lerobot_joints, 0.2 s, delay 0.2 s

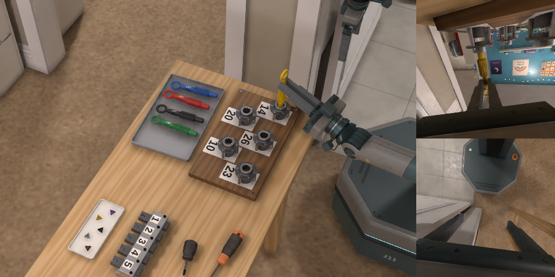R joints 38 15 -73 122 45 -113 90, 362 1 781, 0 0 -100, 0 100 0, 128. L joints -41 46 1 118 45 32 -9, 444 397 935, 94 -25 23, 26 97 -1, 12. Torso joints 740. Camera 78 1678 2353, 26 -56 -78, -90 -43 0
{"right_j1.pos": 38.0, "right_j2.pos": 14.7, "right_j3.pos": -73.1, "right_j4.pos": 122.5, "right_j5.pos": 44.8, "right_j6.pos": -113.5, "right_j7.pos": 90.0, "right_grip.pos": 100, "left_j1.pos": -40.8, "left_j2.pos": 46.0, "left_j3.pos": 1.4, "left_j4.pos": 118.1, "left_j5.pos": 45.5, "left_j6.pos": 32.3, "left_j7.pos": -8.8, "left_grip.pos": 10, "t1.pos": 739.9}

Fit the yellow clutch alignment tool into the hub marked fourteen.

{"right_j1.pos": 38.0, "right_j2.pos": 14.7, "right_j3.pos": -73.1, "right_j4.pos": 122.5, "right_j5.pos": 44.8, "right_j6.pos": -113.5, "right_j7.pos": 90.0, "right_grip.pos": 100, "left_j1.pos": -39.8, "left_j2.pos": 45.9, "left_j3.pos": -0.3, "left_j4.pos": 116.0, "left_j5.pos": 44.4, "left_j6.pos": 33.8, "left_j7.pos": -8.3, "left_grip.pos": 0, "t1.pos": 740.0}
